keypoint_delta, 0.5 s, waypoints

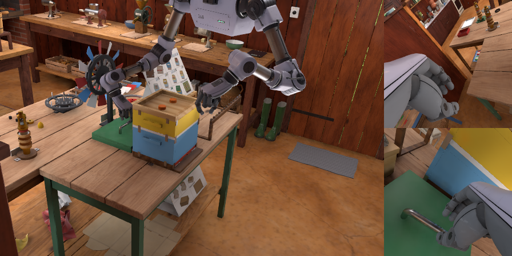R -285 856 1715, -2 100 1, 89 3 -46, 30, tips 15 24 125, 22 69 125, 5 69 126, -11 40 66, -27 38 60. L 98 555 1235, -10 99 -2, 94 10 32, 24, tips 15 -27 124, 22 -67 125, 5 -66 125, -11 -40 66, -27 -38 60. Base. Camera 962, 4 46 89, 100 -8 0

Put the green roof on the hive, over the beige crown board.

R508500509492497503484502508t500500500i500500500r500500500l500500500 L500500499495499499503500502t500500500i500500500m500500500r500500500l500500500 B500499500
